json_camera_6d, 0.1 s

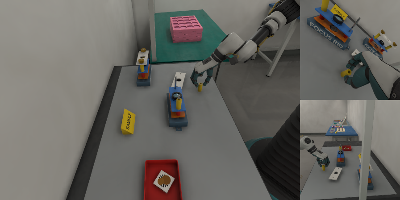R 257 -83 797, 7 74 67, -100 4 7, 23, tips 15 28 124, 24 66 125, 7 65 126, -10 40 66, -21 39 59. Base. Camera 538, -7 -74 -67
{"arm": {"position": [0.257, -0.083, 0.797], "rotation": [-0.024, 0.674, -0.739, -0.997, 0.038, 0.067], "gripper": 0.023, "thumb": [0.015, 0.028, 0.124], "index": [0.024, 0.066, 0.125], "middle": [0.007, 0.065, 0.126], "ring": [-0.010, 0.040, 0.066], "little": [-0.021, 0.039, 0.059]}, "base": [0.000, 0.000, 0.000]}

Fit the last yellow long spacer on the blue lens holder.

{"arm": {"position": [0.257, -0.081, 0.799], "rotation": [-0.024, 0.674, -0.738, -0.997, 0.036, 0.066], "gripper": 0.018, "thumb": [0.015, 0.031, 0.124], "index": [0.024, 0.062, 0.125], "middle": [0.007, 0.061, 0.125], "ring": [-0.010, 0.040, 0.065], "little": [-0.021, 0.039, 0.059]}, "base": [0.000, 0.000, 0.000]}
